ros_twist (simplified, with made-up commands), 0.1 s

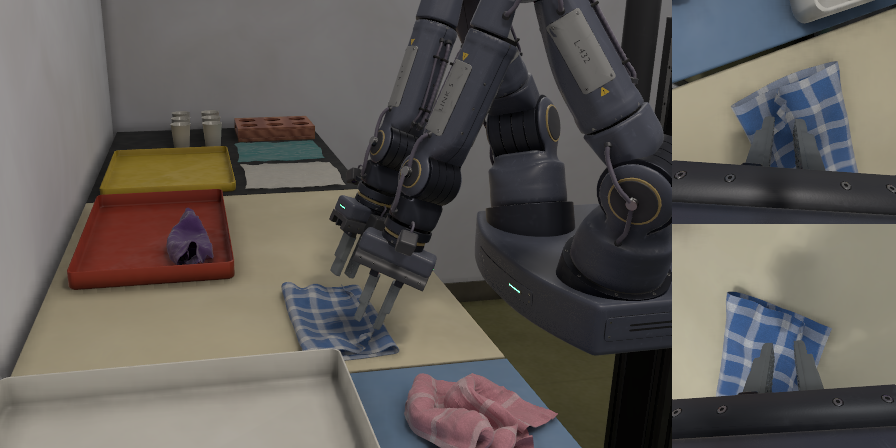R 428 -81 50, 39 -2 -92, -87 -34 -36, 20. L 428 109 48, 38 -1 -93, 85 -40 35, 20. Base. Camera 678 1104 528, -19 -93 -31, -98 20 0

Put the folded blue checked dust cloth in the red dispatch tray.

right_twist: {linear: {x: -0.005, y: 0.000, z: 0.036}, angular: {x: 0.00, y: 0.20, z: -0.04}}
right_gripper: {position: 0.020}
left_twist: {linear: {x: -0.002, y: 0.002, z: 0.033}, angular: {x: 0.00, y: 0.17, z: 0.02}}
left_gripper: {position: 0.020}
cmd_vel: {linear: {x: 0.000, y: 0.000}, angular: {z: 0.00}}
